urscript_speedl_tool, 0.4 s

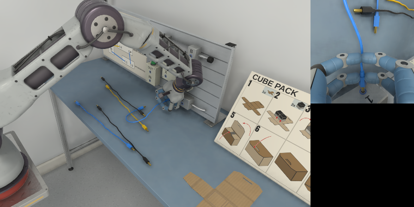R 62 588 861, -35 83 44, -54 -56 63, 0, tips 19 -6 130, 18 5 132, -18 11 130, -18 -12 130. Base. Camera 635, 3 57 82, 100 -5 0

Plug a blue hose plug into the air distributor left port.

speedl(in_tool([-0.014, 0.000, -0.001, 0.00, 0.00, 0.00]), a=5)
rq_move(254)
set_thumb([0.000, 0.000, 0.000])
set_index([0.000, 0.000, 0.000])
set_middle([0.000, 0.000, 0.000])
set_ring([0.000, 0.000, 0.000])
set_base([0.000, 0.000, 0.000])
